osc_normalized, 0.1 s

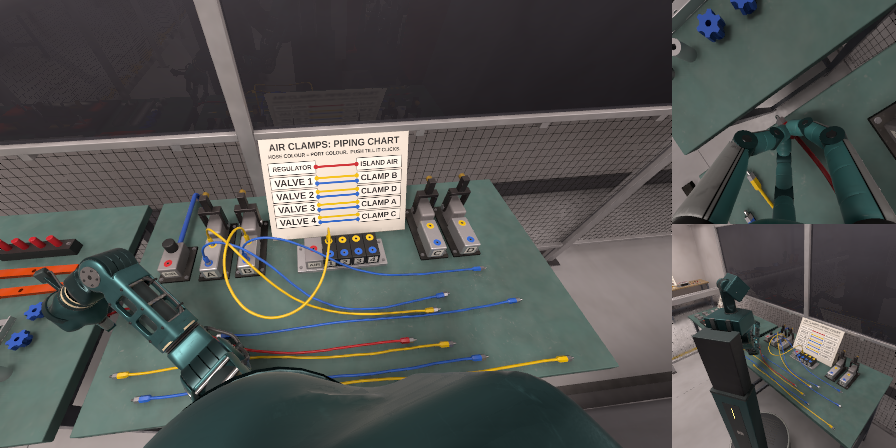R 582 286 71, 28 26 -92, -2 -96 -28, 0, tips 0 1 150, 10 6 152, -10 6 152. Base. Head -34 51. Camera 93 -42 689, 52 -35 -78, -56 -83 0

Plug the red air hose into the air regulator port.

[0.058, -0.086, 0.043, -0.186, -0.013, 0.083, 0.43, 0.000, 0.000, 0.000, 0.000, 0.000, 0.000, 0.000, 0.000, 0.000, 0.000, 0.000, 0.000, 0.000, 0.000]
